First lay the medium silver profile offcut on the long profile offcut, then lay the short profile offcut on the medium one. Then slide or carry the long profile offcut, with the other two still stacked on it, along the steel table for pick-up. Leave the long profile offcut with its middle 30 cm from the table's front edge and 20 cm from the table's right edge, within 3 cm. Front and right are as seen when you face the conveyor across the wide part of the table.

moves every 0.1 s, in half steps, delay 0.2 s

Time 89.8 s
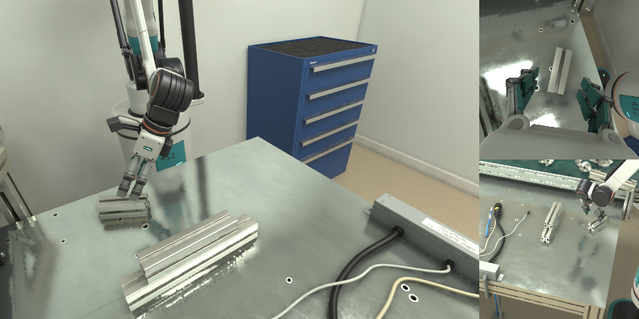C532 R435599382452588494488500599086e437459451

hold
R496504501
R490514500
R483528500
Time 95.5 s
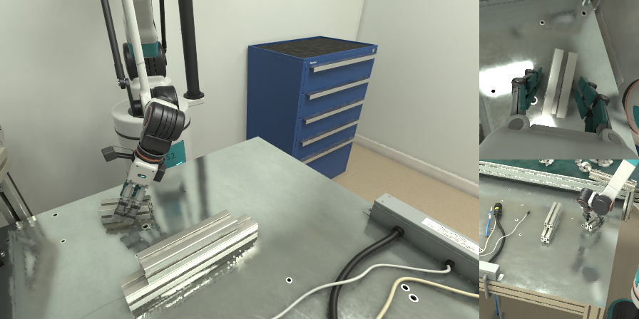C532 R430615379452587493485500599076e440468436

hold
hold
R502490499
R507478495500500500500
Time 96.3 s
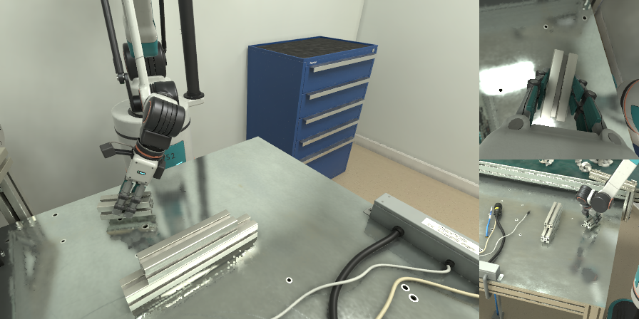C532 R431610377452587492484500599045e439467439

R543414468498478501500
R551420462499478498500
R558430454499478498500
R565444450498478501500
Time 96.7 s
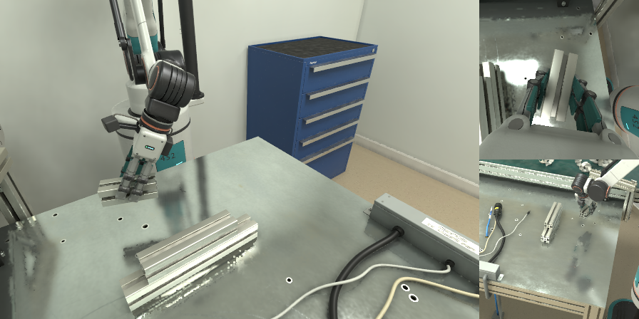C532 R440592370454587486470500595045e436459452

R575462443498478501500
R580478440500480500500
R580492440499480498500
R578504441497478500500
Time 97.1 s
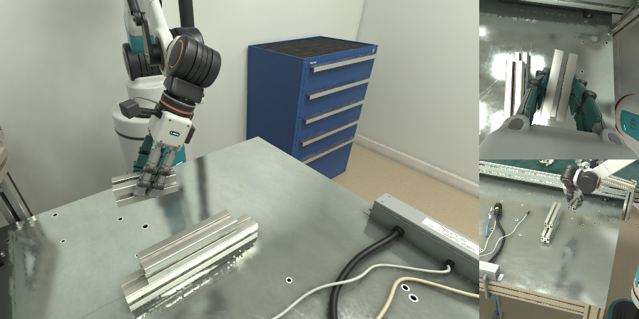C532 R456581358456587479455499589045e438458455

R568514448497480500500
R558520457499486498500
R540522470499492498500
R525522480500496500500
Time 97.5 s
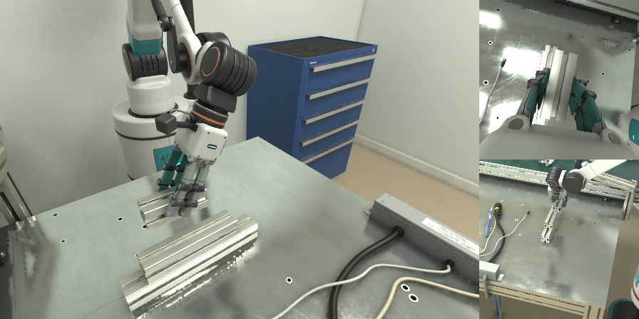C532 R472583346460587472443500582045e445463448

R513516491
R504508499
hold
R498498501
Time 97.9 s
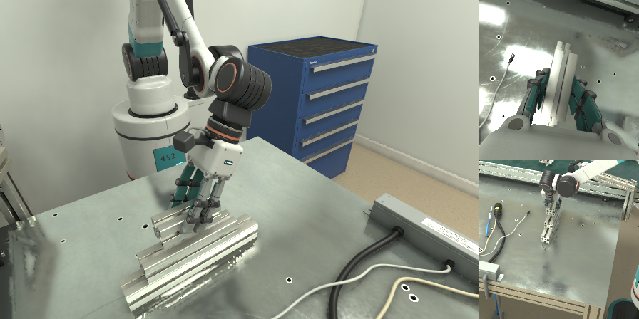C532 R478588342460587471441500581045e450468442

hold
hold
R498500501
R498506501
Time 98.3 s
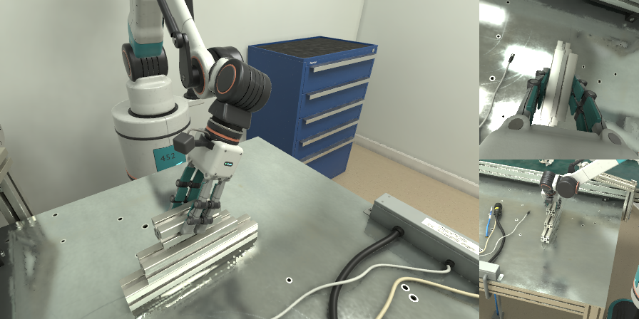C532 R478588342461587471441500581045e450468442

R498512501
R500514503
R500512503
R498510501
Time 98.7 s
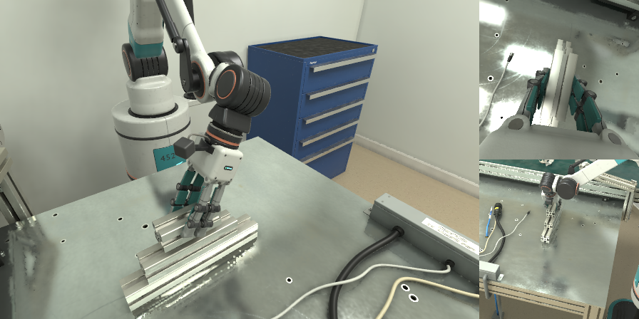C532 R478591342461587471441500581045e451469441

R498506501
R498502501500500500540
R498500501500500500540
R498500501500500500540
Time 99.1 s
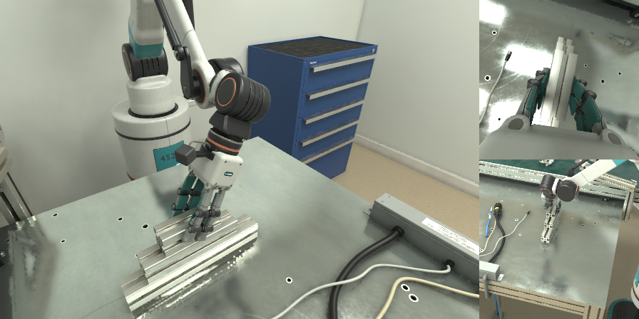C532 R478593342461587471441500581045e452470440

R498498501500500500538
hold
hold
hold
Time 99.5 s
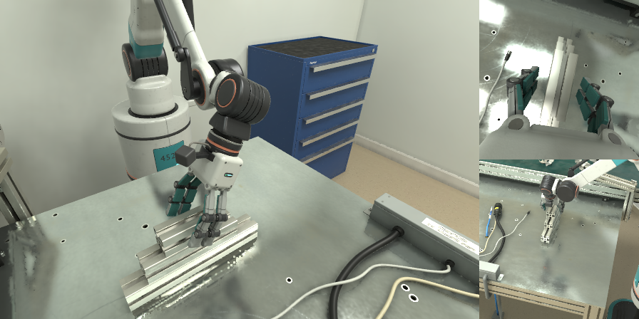C532 R478594342461587471441500581086e452470439

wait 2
R507500507
R517502515
R533504526
R547508536
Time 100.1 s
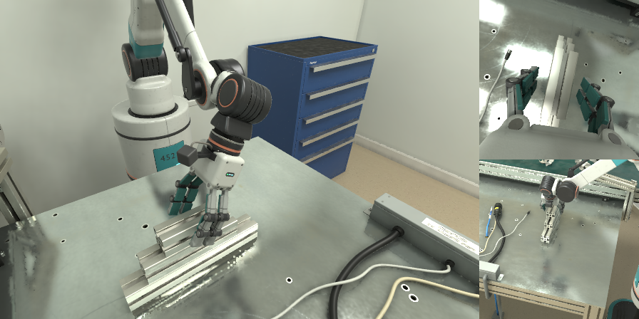C532 R479594343461587471441500581086e452470440

R561518545
R569528550
R564538546
R552546539
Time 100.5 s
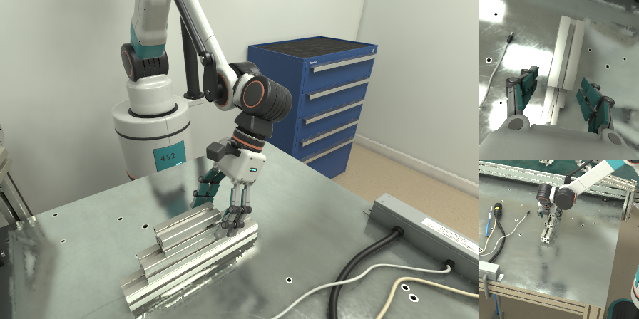C532 R490598352460587471441500581086e458471441

R538550530500500497500
R525550519500500497489
R512542511
R507534507502500499478
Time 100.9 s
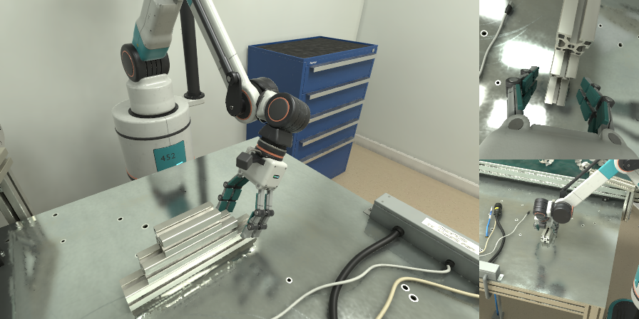C532 R501609360461587471441500581086e467477441

R503522505
R500510503502500499462
R498502501
R497500500
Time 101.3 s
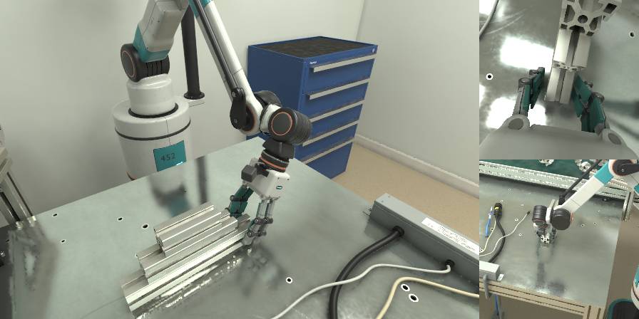C532 R503616361461587471441500580064e471482438

hold
R497500500
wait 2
R499500506
R499500513
R501500526
R502500538500500500500
